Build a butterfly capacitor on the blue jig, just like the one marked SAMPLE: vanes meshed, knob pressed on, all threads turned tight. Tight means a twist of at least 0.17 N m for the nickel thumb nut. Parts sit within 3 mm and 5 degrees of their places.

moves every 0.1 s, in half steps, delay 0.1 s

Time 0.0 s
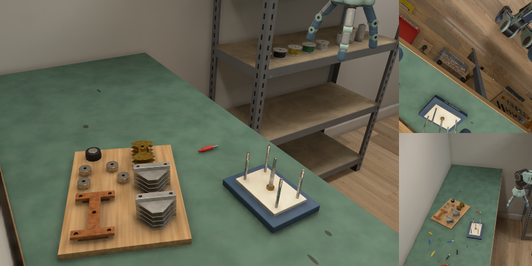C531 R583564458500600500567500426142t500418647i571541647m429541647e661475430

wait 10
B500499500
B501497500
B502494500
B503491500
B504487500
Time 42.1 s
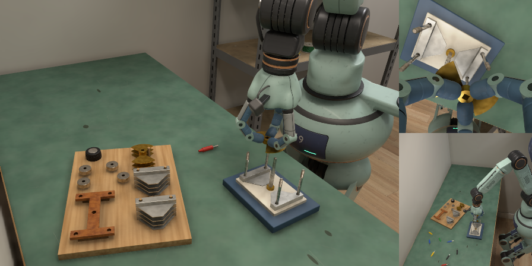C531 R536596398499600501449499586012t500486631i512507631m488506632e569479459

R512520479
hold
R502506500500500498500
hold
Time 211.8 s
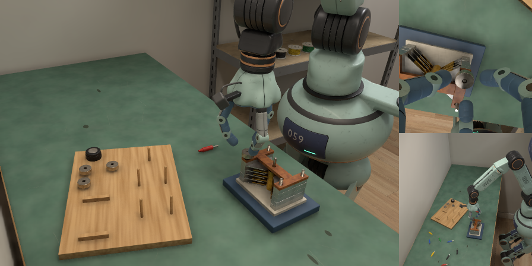C531 R525595400500600500472500596039t500473646i524514646m477514646e566480458

R412494510500418500500
R390502512500404500500
R381502514500398502500
R373502516498394502500
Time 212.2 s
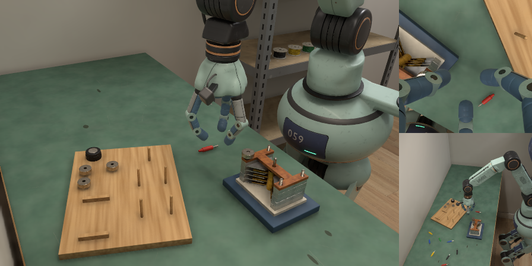C531 R508593403501600500426501568039t500473647i524513646m476514647e559484456

R373506516498394502500
R375520515500394502500
R377536515500396502500
R385552514498398502500
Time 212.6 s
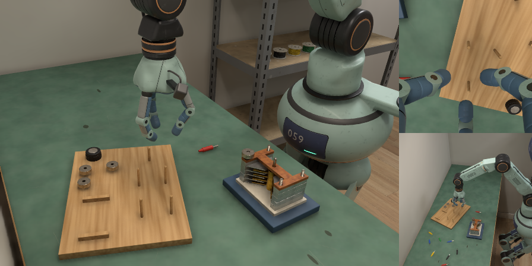C531 R481595407501600500400501494039t500473647i524513646m476514647e544494452

R401556513498408502500
R429546509501430504500
R460528503501456504500
R484514501498480502500
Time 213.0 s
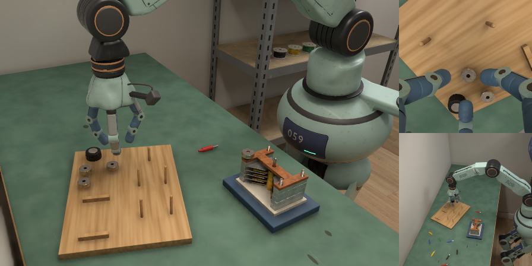C531 R459606410501600500425501434039t500473647i524513646m476514647e529509450

R496504501
R500500500
hold
R502500498500496500500
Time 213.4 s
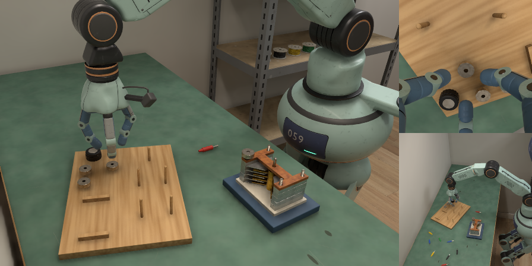C531 R457607411500600500431500427039t500473647i524513646m476514647e527511450

R500500500500486500500
R500500500500478500500
R500500500502474500500
R500504500502474500500
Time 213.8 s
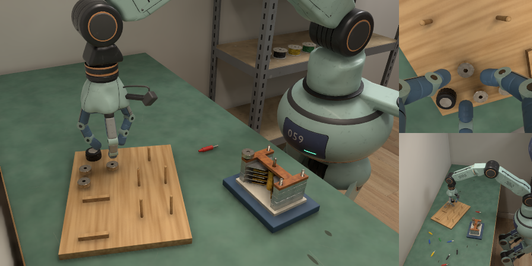C531 R457607410500600500439500421039t500473647i524513646m476514647e527511450

R500512500500484500500
R500524500
R500540500
R500550500
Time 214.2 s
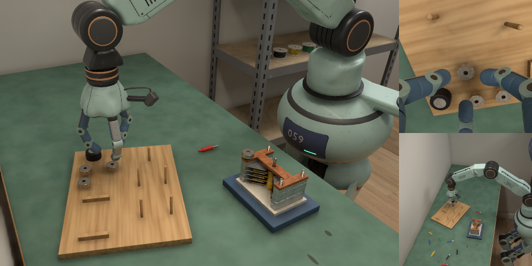C531 R457610410500600500449500414039t500473647i524513646m476514647e527512449

R498542500
R500526500
R500510500
hold
